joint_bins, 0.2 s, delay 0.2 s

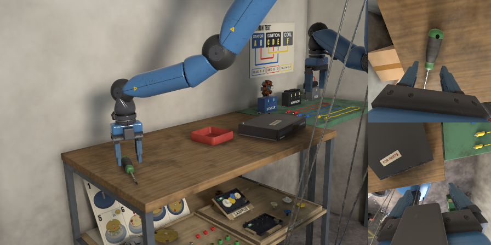R joints 21 -10 125 0 -115 -21, 339 -312 192, 0 0 -100, 0 -100 0, 94. L joints 35 28 49 0 -77 126, 496 502 46, 0 0 -100, -33 -94 0, 55. Torso joints 795. Base. Camera -465 1035 427, 76 -61 -24, -63 -77 -4

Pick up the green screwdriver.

128 128 129 128 128 128 255 128 132 116 128 137 128 149 128 128 128 128
